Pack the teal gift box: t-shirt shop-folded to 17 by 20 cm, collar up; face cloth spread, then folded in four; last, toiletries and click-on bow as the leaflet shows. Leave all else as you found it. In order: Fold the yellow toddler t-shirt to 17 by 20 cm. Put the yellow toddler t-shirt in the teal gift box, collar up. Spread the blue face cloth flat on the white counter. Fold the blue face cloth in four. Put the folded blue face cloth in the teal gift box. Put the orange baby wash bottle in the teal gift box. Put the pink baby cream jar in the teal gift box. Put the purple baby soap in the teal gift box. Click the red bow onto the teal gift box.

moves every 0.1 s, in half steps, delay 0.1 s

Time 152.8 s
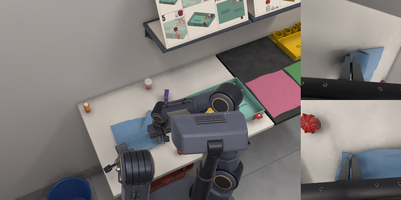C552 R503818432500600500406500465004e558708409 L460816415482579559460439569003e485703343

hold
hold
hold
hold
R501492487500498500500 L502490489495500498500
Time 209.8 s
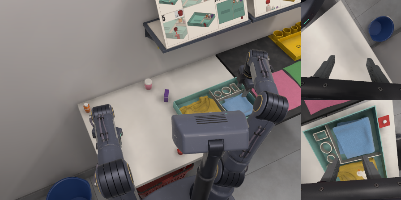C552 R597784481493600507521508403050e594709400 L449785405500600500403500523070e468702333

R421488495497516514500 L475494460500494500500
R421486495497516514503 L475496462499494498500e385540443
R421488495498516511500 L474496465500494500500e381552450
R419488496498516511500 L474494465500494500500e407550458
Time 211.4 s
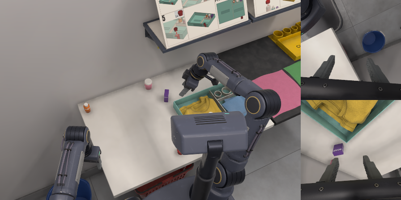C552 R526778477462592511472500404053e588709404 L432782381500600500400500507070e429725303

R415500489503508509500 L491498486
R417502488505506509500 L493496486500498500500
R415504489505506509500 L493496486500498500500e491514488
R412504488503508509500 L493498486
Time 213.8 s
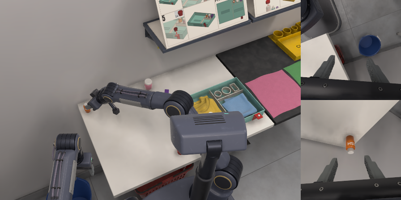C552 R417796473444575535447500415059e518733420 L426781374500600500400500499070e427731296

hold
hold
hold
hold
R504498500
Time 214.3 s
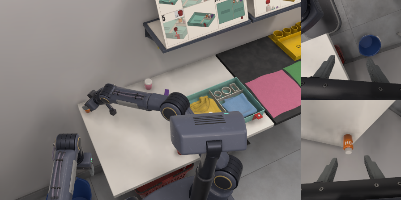C552 R415797474444575536446500416059e517734420 L426781374500600500400500499070e427731296

R507498502
hold
hold
hold
R496518506500500500497
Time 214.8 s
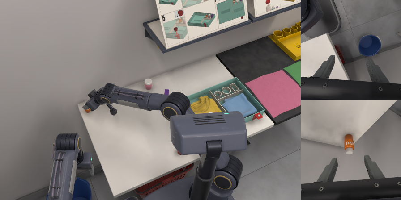C552 R415797474444575536446500416059e517734420 L426781374500600500400500499070e427731296

R490536512500500500493
R488540513
R490532512501500502497
R490526512
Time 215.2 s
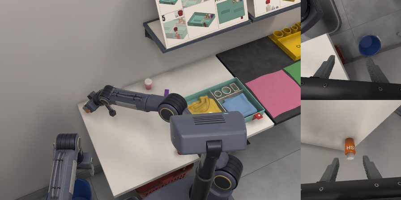C552 R413804476444575535446500416052e514739422 L426781374500600500400500499070e427731296

R487524511
R486522509
R488520509500500500496
R488516507
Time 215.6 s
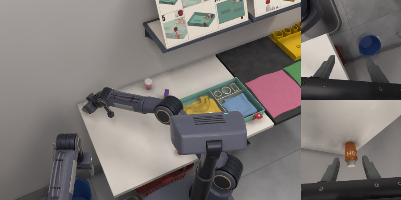C552 R410810479443574536446500416050e511745424 L426781374500600500400500499070e427731296

R488510507
R493504505
hold
R504498499
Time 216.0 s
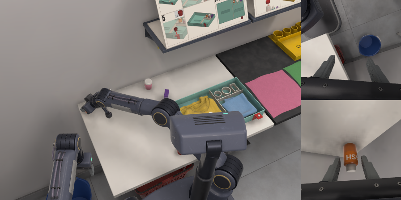C552 R407813480444575535446500416046e508750425 L426781374500600500400500499070e427731296

hold
R502498499500500500496
hold
hold
hold
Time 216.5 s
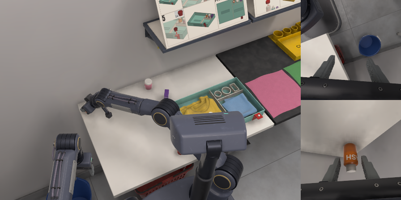C552 R407813480444575535446500416046e508750425 L426781374500600500400500499070e427731296

hold
R504498499500500500496
hold
R502496499501500502496
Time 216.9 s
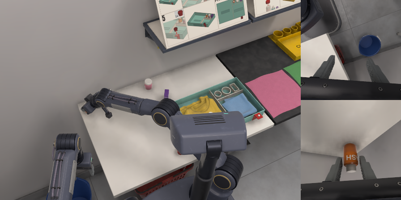C552 R407813480444575535446500416038e508750425 L426781374500600500400500499070e427731296

hold
R504498499502500499496
hold
R502498499500500500496
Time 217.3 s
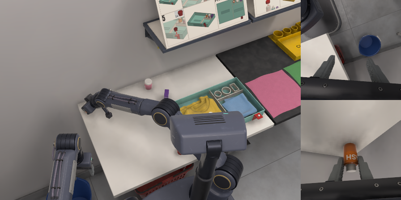C552 R407813480444574536446500416030e508749424 L426781374500600500400500499070e427731296

R502498499
R502498499500500500496
hold
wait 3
R504484499
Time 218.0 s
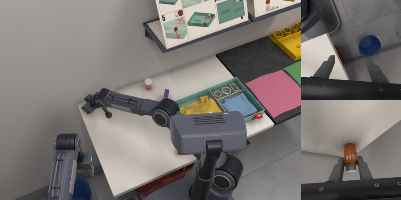C552 R407813480444574536446500416029e508749424 L426781374500600500400500499070e427731296

R505468496
R507460495
R511464494
R519462495
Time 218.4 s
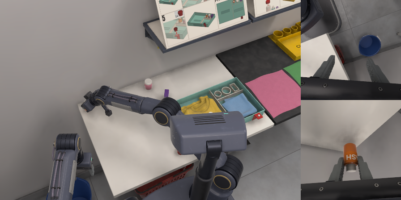C552 R408807480444574536446500416029e509747424 L426781374500600500400500499070e427731296

R528460494500502500500
R540458494
R552460491500502500500
R566460493500504500500
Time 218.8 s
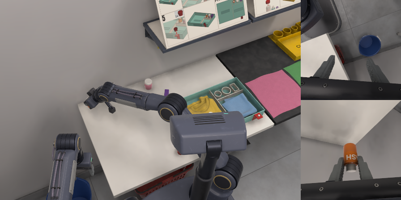C552 R415798479444574537446500416029e515739422 L426781374500600500400500499070e427731296

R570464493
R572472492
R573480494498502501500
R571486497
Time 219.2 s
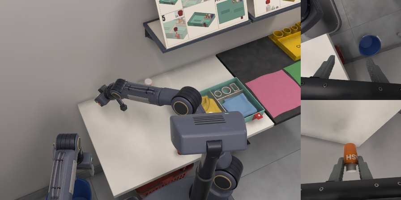C552 R430792477444574538444500417029e527726420 L426781374500600500400500499070e427731296

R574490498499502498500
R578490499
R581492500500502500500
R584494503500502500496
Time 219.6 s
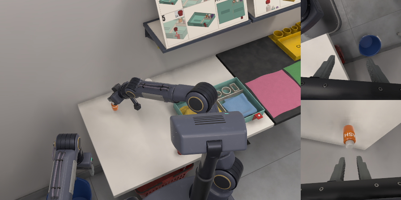C552 R446789477445574538443500418025e540718418 L426781374500600500400500499070e427731296

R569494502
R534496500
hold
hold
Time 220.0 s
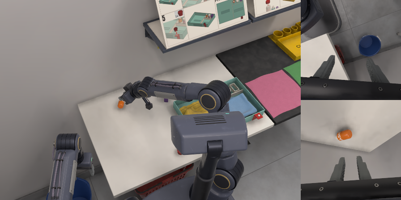C552 R457789477445574538442500418021e550714417 L426781374500600500400500499070e427731296

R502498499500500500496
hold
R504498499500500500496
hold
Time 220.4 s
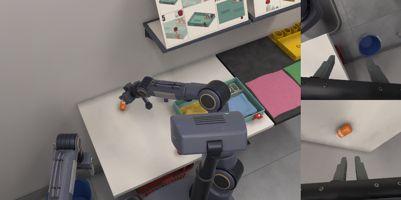C552 R457789477446575538442500418013e550714417 L426781374500600500400500499070e427731296

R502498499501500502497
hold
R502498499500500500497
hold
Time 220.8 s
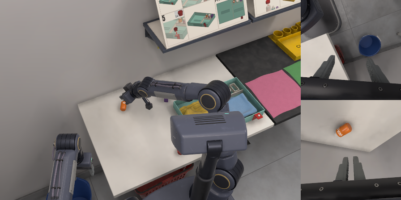C552 R457789477445574539442500418005e550714417 L426781374500600500400500499070e427731296

R502498499500500500526
R502500499497508497500
R501504502488520492533
R496508501485528488500
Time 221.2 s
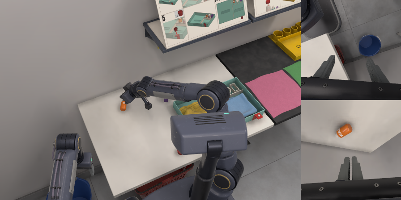C552 R457789477448576539439499421004e549714416 L426781374500600500400500499070e427731296

R497510503485532488535
R499510503485532488500
R500510504484532487514
R500512504484532487500
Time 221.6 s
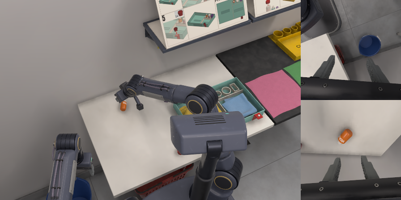C552 R456792478465585540422497438051e539716413 L426781374500600500400500499070e427731296

R501514502482530487507
R501514502483530489500
R501514504485532488500
R501514504486530490500
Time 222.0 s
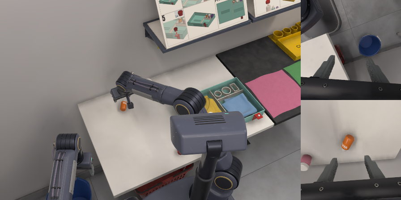C552 R456795479483592534409498458060e529721414 L426781374500600500400500499070e427731296

R501516504485528495500
R502516506486526497500
R501518504487524499500
R501522504487526499500
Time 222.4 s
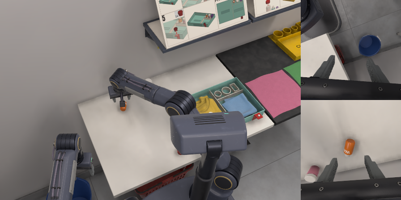C552 R455798480493596526402499478060e521728417 L426781374500600500400500499070e427731296

R501522502487526499500
R499524503487526499500
R501526504487526499500
R501518502491518499500
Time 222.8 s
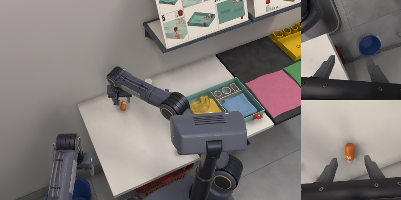C552 R455804481499599517400500499060e516736421 L426781374500600500400500499070e427731296

R503506501496508500500
hold
hold
R502500499500500500497
R501510504
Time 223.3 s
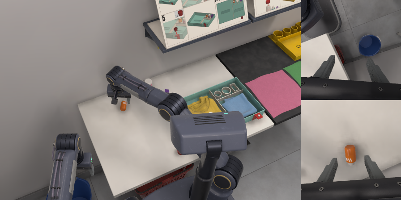C552 R455806481501599514400500505060e515740423 L426781374500600500400500499070e427731296

R503522509
R505528513
R505528513500500500495
R503524507
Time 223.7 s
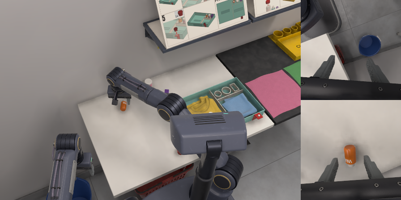C552 R455810483501599514400500505057e514742425 L426781374500600500400500499070e427731296

R503522501
R502522499
R502520499501500502496
R504520499
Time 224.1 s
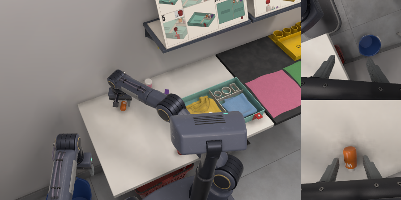C552 R455816484501599514400501505052e513744426 L426781374500600500400500499070e427731296

R504518499
R502512499
hold
hold
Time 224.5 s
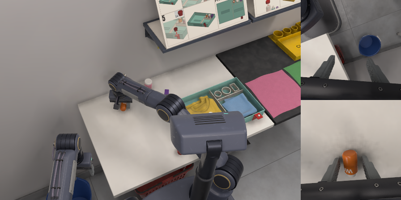C552 R455820484501599514400500505048e513745426 L426781374500600500400500499070e427731296

R502498499500500500460
R502498499500500500460
R504498499500500500460
R504498499
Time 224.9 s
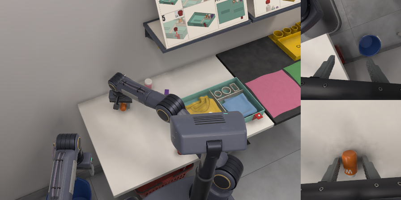C552 R455820484501599514400500505048e513745426 L426781374500600500400500499070e427731296

R502498499500500500460
hold
hold
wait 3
R503492497500502500500
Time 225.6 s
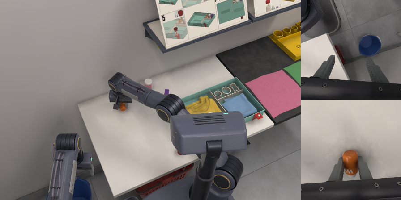C552 R455820484501599514400500505029e513745426 L426781374500600500400500499070e427731296

R504484494500504500500
R504482492500504500500
R504486492500506500500
R505492490502516499500
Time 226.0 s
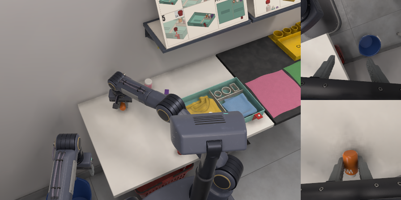C552 R455817483501599513400500507029e513744426 L426781374500600500400500499070e427731296

R507496485502528499500
R507498478501532502500
R509498473501532502500
R510498469500532500500
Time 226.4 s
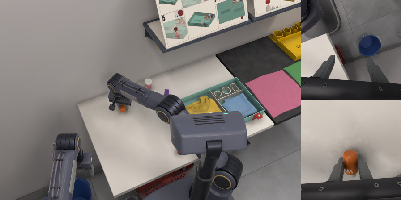C552 R456817480504599514404500528029e513741423 L426781374500600500400500499070e427731296

R511498466500532500500
R511498462500534500500
R513498459500534500500
R513498459500532500500
